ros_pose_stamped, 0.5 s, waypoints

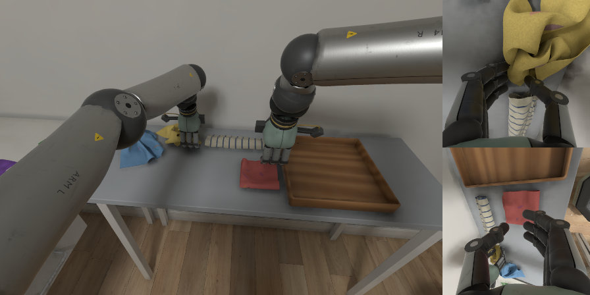R 602 -94 145, 34 0 -94, -94 0 -34, 24, tips 0 -22 145, 23 19 146, 0 20 147, -23 20 147. L 777 172 25, 19 0 -98, 98 -1 19, 27, tips 0 23 145, 23 -21 146, 0 -22 147, -23 -21 146. Base. Camera 141 7 550, 75 7 -66, 9 -100 0
right_pose: {position: {x: 0.6020, y: -0.0941, z: 0.1449}, orientation: {x: -0.696, y: 0.697, z: -0.122, w: 0.122}}
right_gripper: {position: 0.0242}
right_thumb: {thumb_x: 0.0000, thumb_y: -0.0219, thumb_z: 0.1451}
right_index: {index_x: 0.0230, index_y: 0.0195, index_z: 0.1463}
right_middle: {middle_x: 0.0000, middle_y: 0.0200, middle_z: 0.1465}
right_ring: {ring_x: -0.0230, ring_y: 0.0199, ring_z: 0.1468}
left_pose: {position: {x: 0.7770, y: 0.1720, z: 0.0254}, orientation: {x: 0.709, y: 0.699, z: 0.068, w: 0.064}}
left_gripper: {position: 0.0274}
left_thumb: {thumb_x: 0.0000, thumb_y: 0.0232, thumb_z: 0.1452}
left_index: {index_x: 0.0230, index_y: -0.0214, index_z: 0.1465}
left_middle: {middle_x: 0.0000, middle_y: -0.0219, middle_z: 0.1469}
left_ring: {ring_x: -0.0230, ring_y: -0.0213, ring_z: 0.1465}
base: {forward: 0.0000, left: 0.0000, turn_left: 0.000}

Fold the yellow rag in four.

right_pose: {position: {x: 0.6019, y: -0.0941, z: 0.1449}, orientation: {x: -0.696, y: 0.697, z: -0.121, w: 0.122}}
right_gripper: {position: 0.0240}
right_thumb: {thumb_x: 0.0000, thumb_y: -0.0216, thumb_z: 0.1444}
right_index: {index_x: 0.0230, index_y: 0.0194, index_z: 0.1462}
right_middle: {middle_x: 0.0000, middle_y: 0.0204, middle_z: 0.1461}
right_ring: {ring_x: -0.0230, ring_y: 0.0194, ring_z: 0.1467}
left_pose: {position: {x: 0.7771, y: 0.1723, z: 0.0229}, orientation: {x: 0.709, y: 0.699, z: 0.068, w: 0.064}}
left_gripper: {position: 0.0156}
left_thumb: {thumb_x: 0.0000, thumb_y: 0.0172, thumb_z: 0.1452}
left_index: {index_x: 0.0230, index_y: -0.0164, index_z: 0.1464}
left_middle: {middle_x: 0.0000, middle_y: -0.0155, middle_z: 0.1469}
left_ring: {ring_x: -0.0230, ring_y: -0.0163, ring_z: 0.1465}
base: {forward: 0.0002, left: -0.0001, turn_left: 0.000}
